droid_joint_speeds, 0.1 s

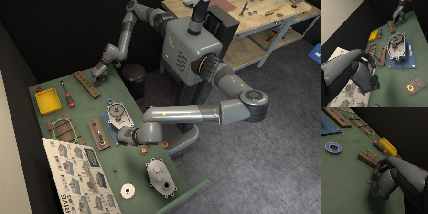R joints 8 80 -41 130 24 -50 64, 485 -265 841, 1 0 -100, 100 9 1, 8, tips 17 29 108, 25 63 109, 6 44 75, -13 40 67. L joints 111 95 -114 116 126 -41 -32, 539 264 1014, 0 0 -100, -56 83 0, 9, tips 17 -28 107, 26 -64 109, 6 -44 75, -13 -41 66. Torso joints 641. Base. Camera 678 600 1807, -37 -44 -82, -85 52 10

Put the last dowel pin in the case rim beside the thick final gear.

[-0.02, -0.12, -0.07, -0.10, -0.13, 0.04, 0.00, 0.92, 0.000, 0.000, 0.000, 0.000, 0.000, 0.000, 0.000, 0.000, 0.000, 0.000, 0.000, 0.000, 0.00, 0.00, 0.00, 0.00, 0.00, 0.00, 0.00, 0.91, 0.000, 0.000, 0.000, 0.000, 0.000, 0.000, 0.000, 0.000, 0.000, 0.000, 0.000, 0.000, 0.000, 0.000, 0.000, 0.00]
